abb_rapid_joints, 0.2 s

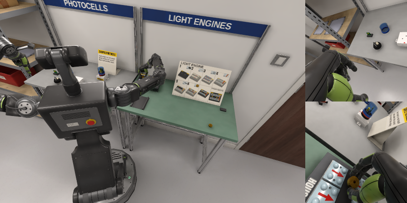R joints 79 58 -79 53 119 -75 -73, 549 -431 83, 0 0 -100, 48 88 0, 22, tips 15 28 124, 24 65 125, 7 65 125, -10 40 66, -21 39 60. L joints 144 74 -104 123 89 -98 63, 380 331 334, -1 0 -100, -95 -32 1, 36, tips 15 -12 124, 15 -82 125, 6 -43 74, -10 -40 66, -22 -39 59. Torso joints 426. Base. Camera -562 -219 870, 68 -20 -70, -23 -97 5
T_ROB_R: MoveAbsJ [78.7,58.2,-78.5,52.6,119.3,-74.8,-72.8], vmax, fine, tool0;
T_ROB_R: g_MoveTo 22.4;
T_ROB_R: Set_thumb [14.9,27.7,124.2];
T_ROB_R: Set_index [24.2,65.2,125.3];
T_ROB_R: Set_middle [6.6,65.2,125.0];
T_ROB_R: Set_ring [-9.9,40.1,66.0];
T_ROB_R: Set_little [-21.0,38.7,59.9];
T_ROB_L: MoveAbsJ [143.7,74.2,-104.3,123.2,88.8,-98.3,63.0], vmax, fine, tool0;
T_ROB_L: g_MoveTo 35.9;
T_ROB_L: Set_thumb [14.7,-11.6,124.3];
T_ROB_L: Set_index [14.9,-81.6,125.5];
T_ROB_L: Set_middle [6.2,-43.5,74.0];
T_ROB_L: Set_ring [-9.9,-39.8,65.8];
T_ROB_L: Set_little [-21.5,-38.8,59.5];
Set_torso [426.1];
Set_base [0.0,0.0,0.0];

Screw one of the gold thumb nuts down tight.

T_ROB_R: MoveAbsJ [79.2,54.9,-77.6,46.2,119.7,-81.3,-81.3], vmax, fine, tool0;
T_ROB_R: g_MoveTo 19.4;
T_ROB_R: Set_thumb [14.8,30.2,124.2];
T_ROB_R: Set_index [23.6,64.1,125.5];
T_ROB_R: Set_middle [6.6,65.1,125.3];
T_ROB_R: Set_ring [-9.9,40.2,65.5];
T_ROB_R: Set_little [-20.7,38.6,59.9];
T_ROB_L: MoveAbsJ [143.9,74.3,-104.2,123.4,88.9,-98.5,63.0], vmax, fine, tool0;
T_ROB_L: g_MoveTo 36.1;
T_ROB_L: Set_index [15.0,-81.4,125.5];
T_ROB_L: Set_middle [6.2,-43.9,74.2];
T_ROB_L: Set_ring [-9.9,-39.8,65.7];
T_ROB_L: Set_little [-21.3,-38.8,59.6];
